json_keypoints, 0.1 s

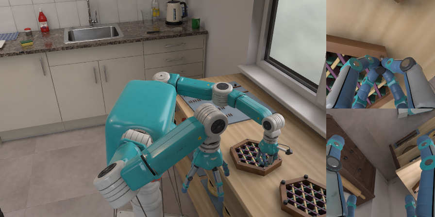R 303 -445 345, 0 0 -100, 83 56 0, 126, tips 0 -73 123, 72 0 123, 0 72 123, -72 0 123. L 567 -17 71, 0 -1 -100, 19 -98 1, 10, tips 0 11 122, 12 0 123, 0 -12 123, -12 0 123. Base. Camera 293 -1094 974, -14 85 -51, 99 15 -3
{"right": {"points": [303.1, -445.4, 464.7, 242.5, -486.6, 344.9, 363.1, -404.2, 344.5], "thumb": [0.0, -72.6, 123.2], "index": [72.4, 0.0, 123.3], "middle": [0.0, 72.4, 123.3], "ring": [-72.4, 0.0, 123.3]}, "left": {"points": [566.9, -16.0, 190.7, 569.8, -31.7, 70.8, 564.0, -2.3, 70.5], "thumb": [0.0, 11.3, 122.5], "index": [11.5, 0.0, 122.7], "middle": [0.0, -12.1, 122.6], "ring": [-11.9, 0.0, 122.5]}, "base": [0.0, 0.0, 0.000]}

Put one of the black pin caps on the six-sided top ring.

{"right": {"points": [303.2, -445.3, 464.6, 242.6, -486.5, 344.8, 363.3, -404.1, 344.5], "thumb": [0.0, -72.5, 123.2], "middle": [0.0, 72.3, 123.3]}, "left": {"points": [566.6, -16.5, 187.6, 568.6, -27.3, 67.7, 564.7, -7.6, 67.6], "thumb": [0.0, 3.5, 118.4], "index": [-0.8, -1.0, 116.5], "middle": [0.0, -0.1, 116.5], "ring": [0.0, -1.0, 115.7]}, "base": [0.0, 0.1, 0.000]}
